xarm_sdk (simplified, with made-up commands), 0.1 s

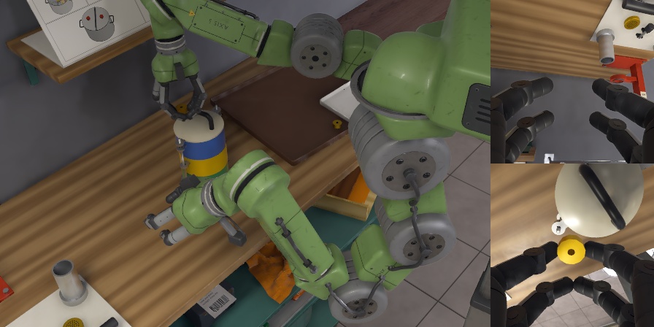R 602 57 260, -7 4 -100, -59 -81 1, 20, tips 19 -18 146, 18 18 146, -18 8 143, -18 -7 142. L 421 322 276, 75 1 -67, -2 100 0, 35, tips 18 26 147, 18 -26 146, -18 -26 146, -18 26 146. Base. Camera -103 784 997, 45 -59 -67, -83 -56 -6
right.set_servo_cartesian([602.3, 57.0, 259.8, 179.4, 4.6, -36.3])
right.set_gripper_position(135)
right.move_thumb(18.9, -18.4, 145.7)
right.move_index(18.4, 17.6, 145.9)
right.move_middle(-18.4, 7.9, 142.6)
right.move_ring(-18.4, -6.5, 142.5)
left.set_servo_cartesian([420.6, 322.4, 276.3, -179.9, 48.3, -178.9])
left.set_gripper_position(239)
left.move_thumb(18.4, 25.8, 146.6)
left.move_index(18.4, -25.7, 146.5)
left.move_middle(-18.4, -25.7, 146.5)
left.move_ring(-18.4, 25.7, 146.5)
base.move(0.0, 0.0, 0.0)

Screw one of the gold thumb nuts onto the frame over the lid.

right.set_servo_cartesian([607.7, 75.9, 222.8, 179.8, 4.5, -34.7])
right.set_gripper_position(35)
right.move_thumb(18.9, -10.1, 142.9)
right.move_index(18.4, 6.4, 141.5)
right.move_middle(-18.4, 6.4, 141.8)
right.move_ring(-18.4, -5.0, 142.2)
left.set_servo_cartesian([420.7, 322.2, 276.2, -179.9, 48.3, -179.0])
left.set_gripper_position(243)
left.move_thumb(18.4, 26.4, 146.9)
left.move_index(18.4, -25.8, 147.0)
left.move_middle(-18.4, -25.8, 147.0)
left.move_ring(-18.4, 25.8, 147.0)
base.move(0.1, 0.1, 0.0)
